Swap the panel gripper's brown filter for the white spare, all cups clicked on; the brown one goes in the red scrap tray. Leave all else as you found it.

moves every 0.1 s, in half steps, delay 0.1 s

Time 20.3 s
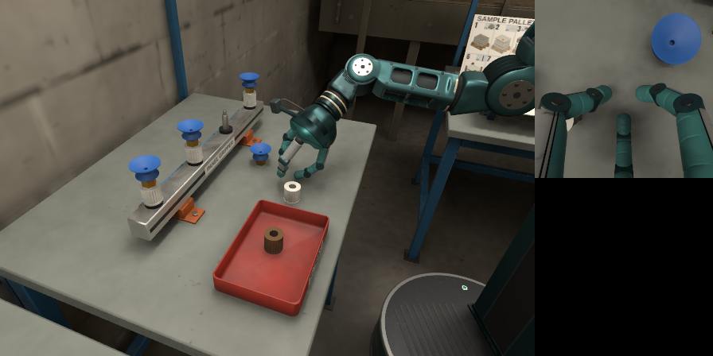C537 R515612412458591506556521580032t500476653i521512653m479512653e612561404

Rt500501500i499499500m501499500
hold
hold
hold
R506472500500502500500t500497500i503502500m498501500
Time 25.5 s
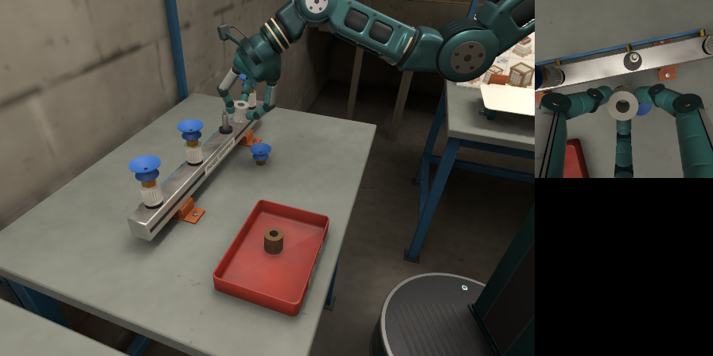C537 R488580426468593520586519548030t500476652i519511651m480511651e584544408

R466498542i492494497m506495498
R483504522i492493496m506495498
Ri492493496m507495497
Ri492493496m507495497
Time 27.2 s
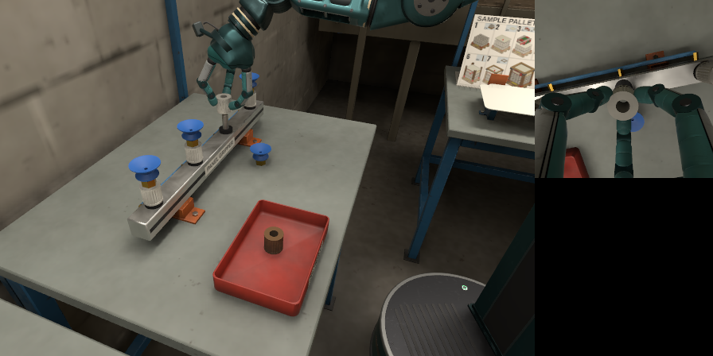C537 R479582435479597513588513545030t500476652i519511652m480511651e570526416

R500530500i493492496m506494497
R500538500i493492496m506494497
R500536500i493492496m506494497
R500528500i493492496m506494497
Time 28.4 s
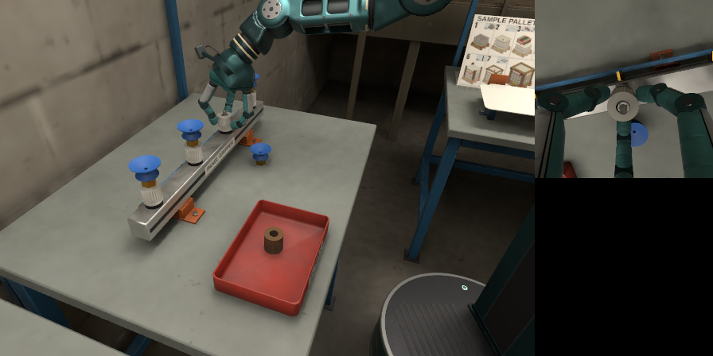C537 R479593435479597513588513546037t500472652i522513652m477513651e568522417

Rm495503501
hold
Ri502501501
hold
hold
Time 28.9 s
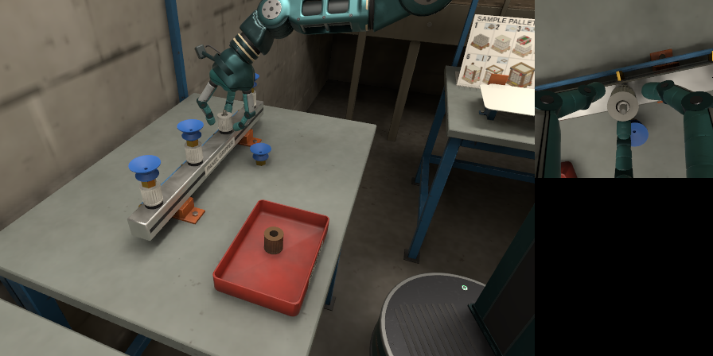C537 R479593435479597513588513546050t500467652i529517653m472516652e568522417

R503474497t500494500i505503500m495503500
R510452495m494503500
R528454490502494504500
R546470484503486508500
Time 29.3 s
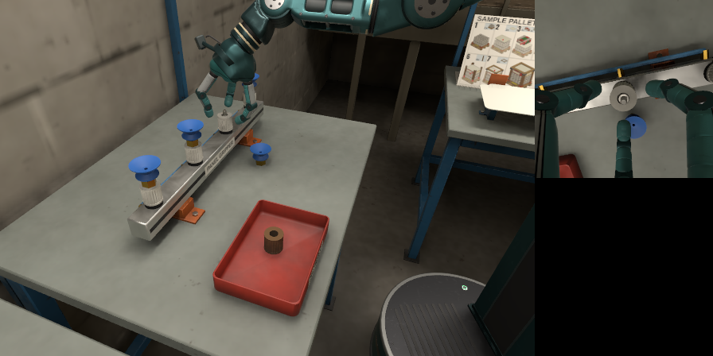C537 R481586434477596513587514547061t500461652i533519653m467519652e573530415

R560494481506480511500
R565518480507474514500
R567540479508470515500
R564552482508470518500
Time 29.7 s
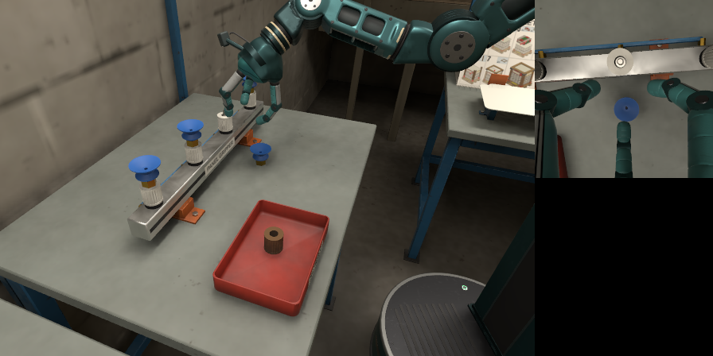C537 R494588429465593513576519562062t500461652i534519653m466520652e589547412

R554556484507472517500
R540556488505478512500
R524544491503486508500
R510524498
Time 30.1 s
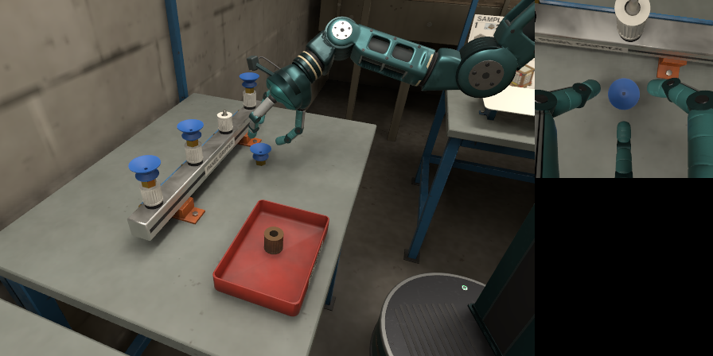C537 R503598426454588511563523574062t500461652i534519653m466520652e602556410

hold
hold
hold
R494516500t500501500i497498499m503498499
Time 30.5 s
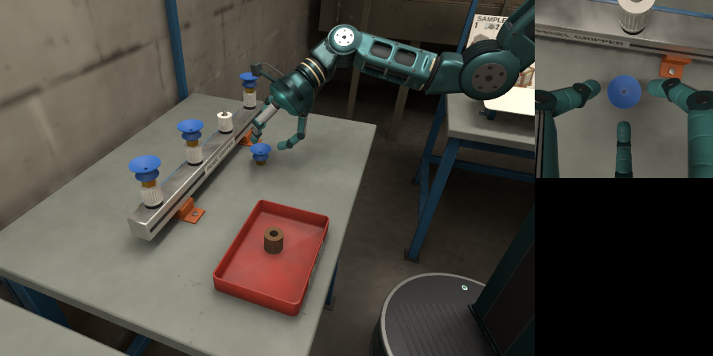C537 R503599427454588511562523575062t500461652i534519653m466520652e602556410

R487534502t500505499i492496498m507496498
R486544504t500501500i498499500m502499500
R488544505i502501501m498501501
R490538502t500498501
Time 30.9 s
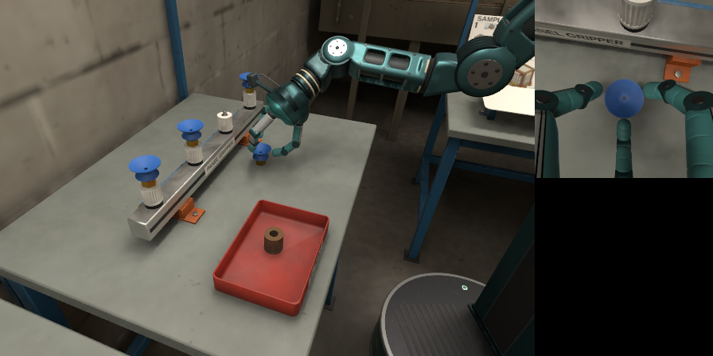C537 R500608427454588510562523575056t500463652i530518652m469518652e599554411

R493528502t500501500i499500500m501499500
R497516500t500503500i495497499m505497499
R500508500t500511497i484491495m515491495
R500504500t500503500i497498500m503498500
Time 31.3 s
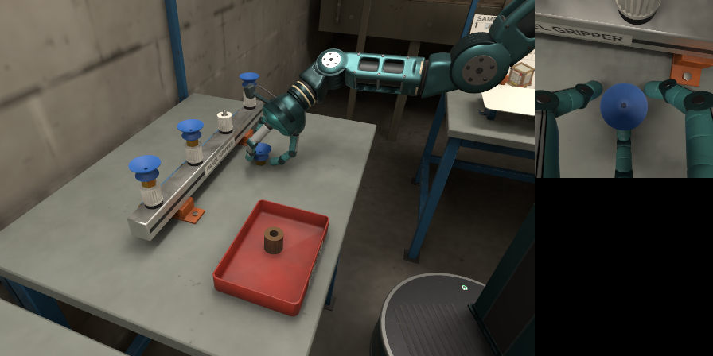C537 R499612427454588511562523575047t500467652i526515651m473515651e597553411

R500504500t500505501i498499501m502499501
R500504500t500501502i500500503m495503503
R500506500t500503501i498499501
Rt500505500i497498500
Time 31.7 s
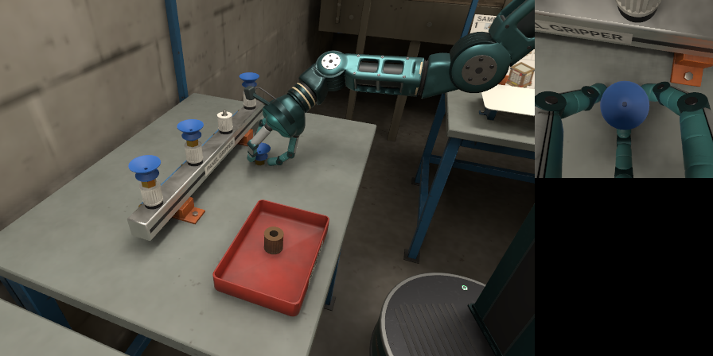C537 R499613427454588511562523575042t500471653i524514653m474515652e597553412

Rt500508497i491495496m509495497
Rt500520491i475485486m525485488
Rt500529483i464479472m537478474
Rt500523488i472484480m529483481
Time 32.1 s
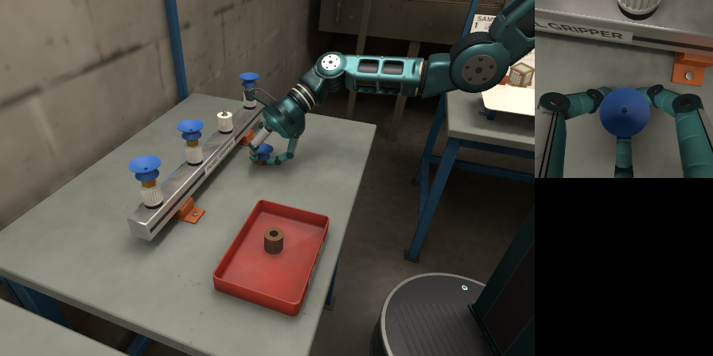C537 R499613427454588511562523575028t500478650i517510650m479512651e597553412

Rt500519491i476486485m526485484
hold
hold
R499472501501500499500
R496440502501504496500
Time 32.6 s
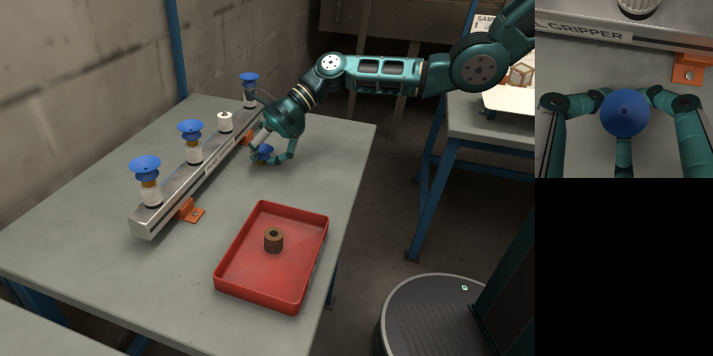C537 R499613427454588511562523575027t500478650i517510650m479512651e597553411

R487412502502508494500t500520490i475485484m528483482
R479400506504512493500t500519491i477486485m526484483
R461396511504514490500t500520490i475485483m528483481
R447404517503516487500t500519491i477486485m526484483
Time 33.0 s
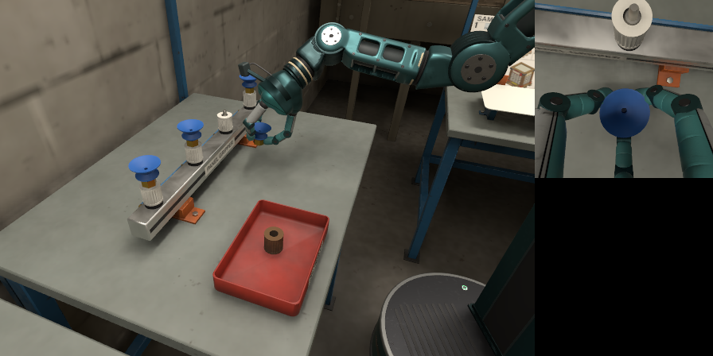C537 R496594429459590515568519571027t500478650i517510650m479512651e592550411

R432420523505516488500t500520490i475485484m528483481
R425440525505514491500t500519491i477486486m526484483
R436472521504510493500t500520490i475485484m528483481
R454502516501506496500t500523488i472483480m532480477
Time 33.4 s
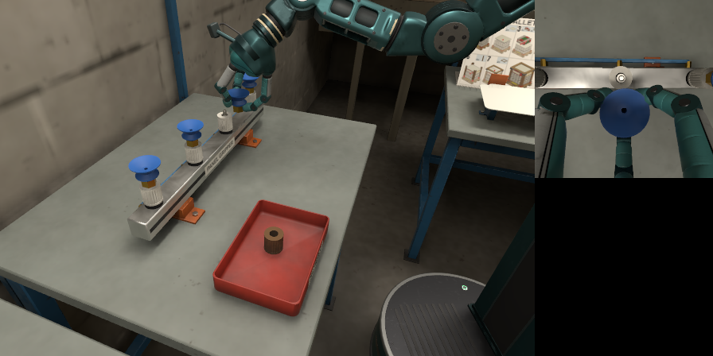C537 R484580433467592521576512564027t500478650i517510650m479512650e579538413

R478512507501502499500t500526485i468481476m535479473
Rt500528484i467480474m536478471
Rt500525486i469482477m534479473
Rt500520490i476485484m528482480
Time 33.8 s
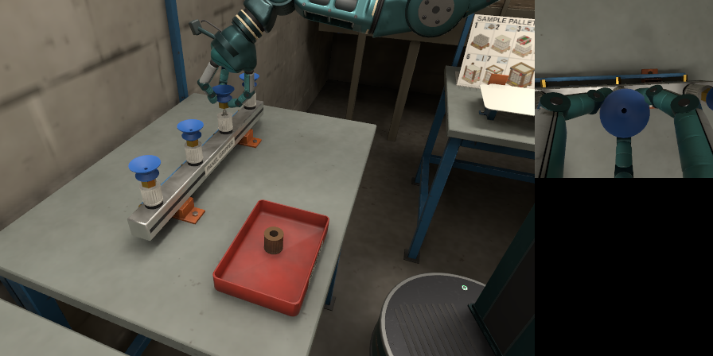C537 R478580435470593523578509562027t500479650i516509650m479512650e573530415

R500502500t500518492i478486486m526483482
R499508501501500501500i478486486m526483482
R500514503i478486486m526483482
R501518501501500501500i478486486m526483482
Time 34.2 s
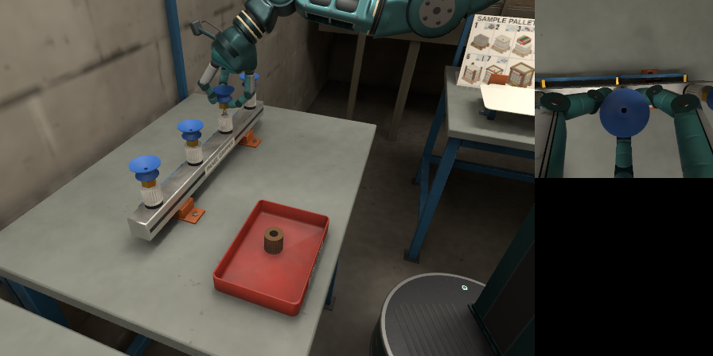C537 R478581435470592523578510562027t500478650i516510650m479512651e573530415

R500520500i478486486m526482482
R500522500i478486486m526482482
R500524500i478486486m526482482
R500526500i478486486m526482482
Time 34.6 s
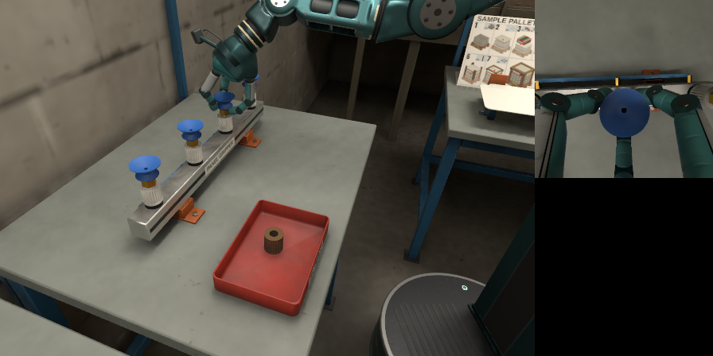C537 R478585435469592524577510562027t500478650i517510650m479512650e573530415

R501534501t500522489i474484483m530480478
R500536500t500525486i471482478m533478474
Rt500529483i465480472m536479473
R499524501
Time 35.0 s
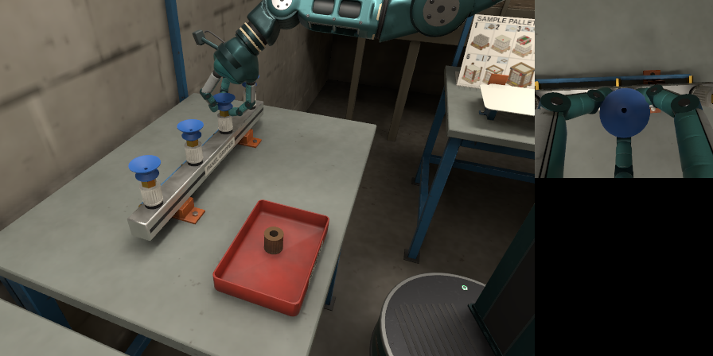C537 R478585435468592524577511562027t500478650i517510650m479512650e572529415

R499514501t500528483
R499504501
R501496501
R501494501
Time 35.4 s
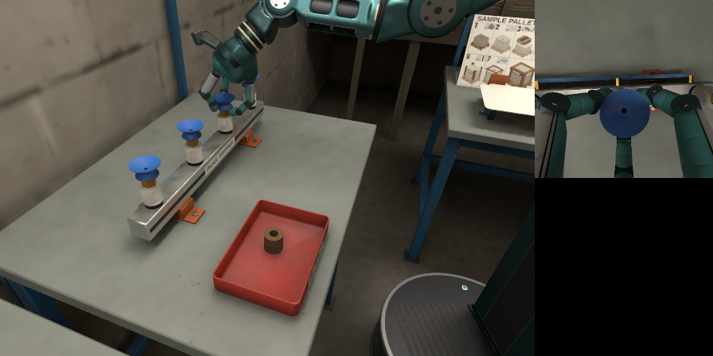C537 R478585435469592524578510562027t500479650i516509650m479512650e573530415

hold
hold
R500498500m537479471
R500500500t500521489i473484481m529483481
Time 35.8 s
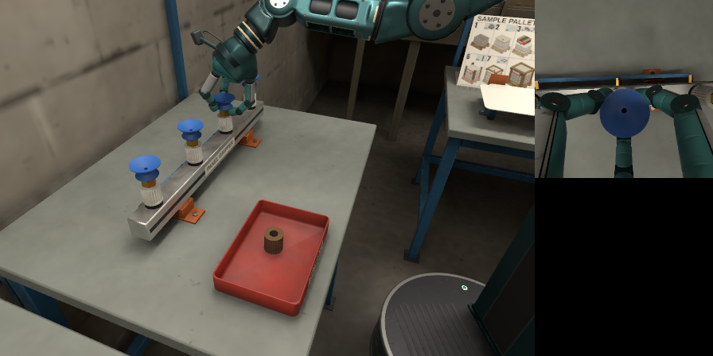C537 R478585435470592524578510562026t500479650i516509650m479512651e573531414

R500502500t500508497i490494495m511494495
Rt500499500i500500501m499500500
Rt500499500i501500500
Rt500499500i501501500m498501500
Rt500499500i501501500
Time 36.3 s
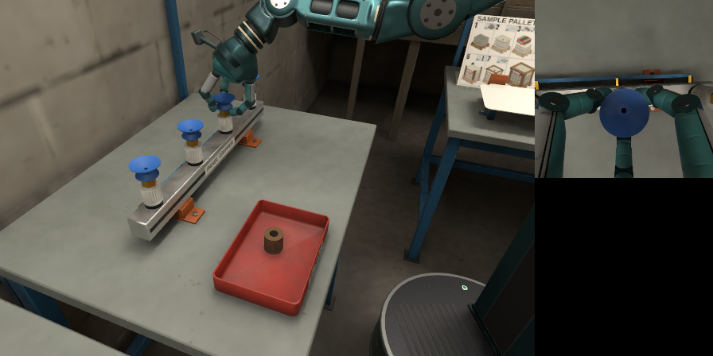C537 R478585435469592524578510562032t500476650i518511650m477513651e573531414

Rt500494500i507504500m495503500
Rt500484501i516509501m489507501
R500500500t500484501i518510501m489506501
Rt500490501i511507501
Rt500497501i505503501
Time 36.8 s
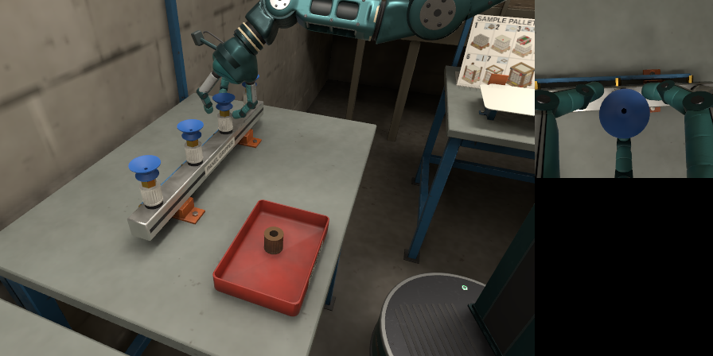C537 R478585435469592524578510562061t500461651i533519651m467519652e573531414

hold
R500496500t500496501i503502501m496502501
R504476498t500495500i504502500m495503500
R511452494
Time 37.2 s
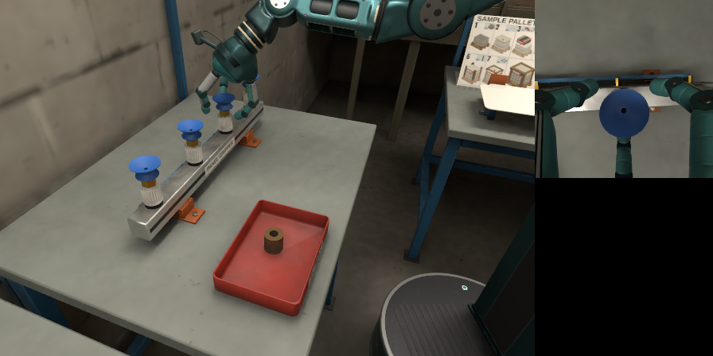C537 R478583435469592524577510562070t500456652i538522652m463521652e573531414

R523430489504500504500t500498500i502501500
R539422486508500509500m499501500
R559426485512502516500
R571438486515502519500
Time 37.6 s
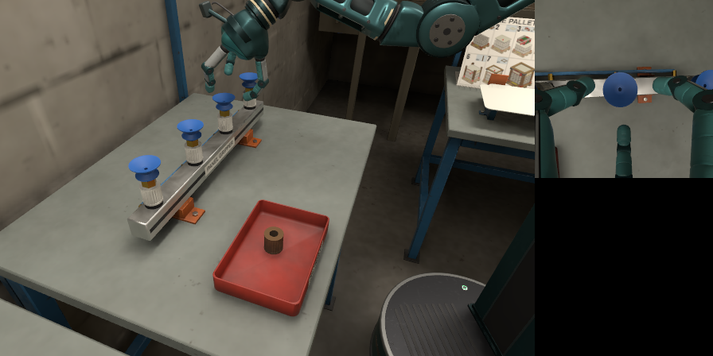C537 R486568433463588529577512563075t500454652i539523652m461523652e581541411

R570466487512500516500
R557492489509500511500
R534506495506500505500
hold
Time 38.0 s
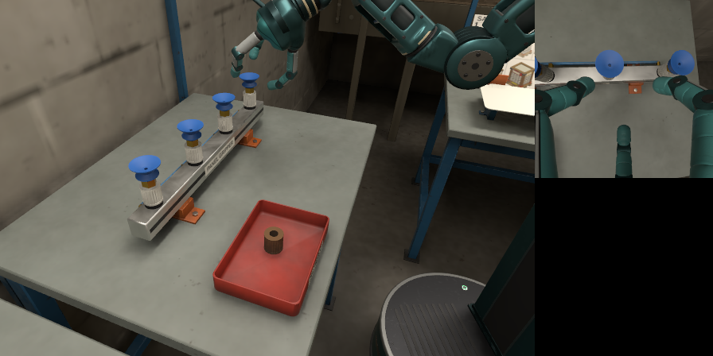C537 R497564431455582534576515564075t500454652i539523652m461523652e591550408

hold
hold
hold
hold
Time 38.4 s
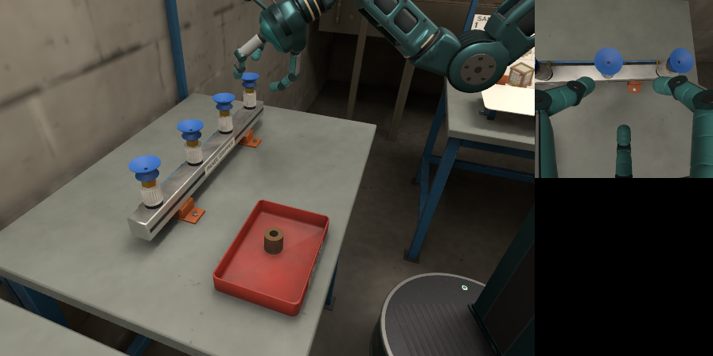C537 R497564431455582535576514564075t500454652i539523652m461523652e593551407

hold
hold
hold
hold
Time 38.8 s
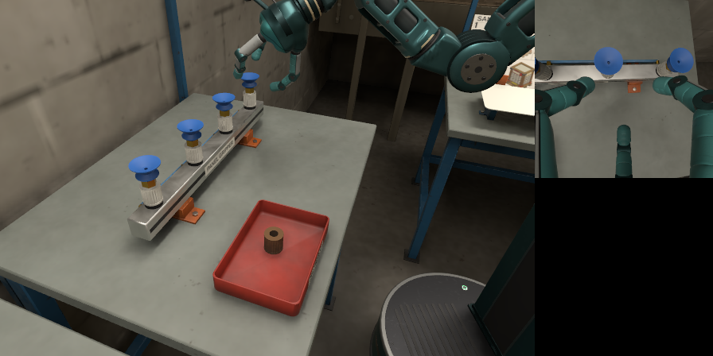C537 R497564431455582535576514564075t500454652i539523652m461523652e593551407

hold
hold
hold
hold
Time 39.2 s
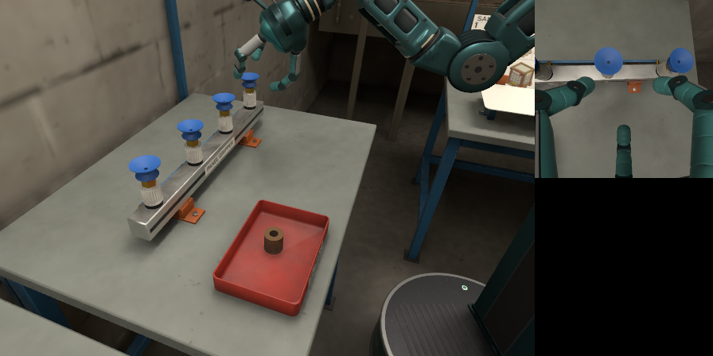C537 R497564431455582535576514564075t500454652i539523652m461523652e593551407

done
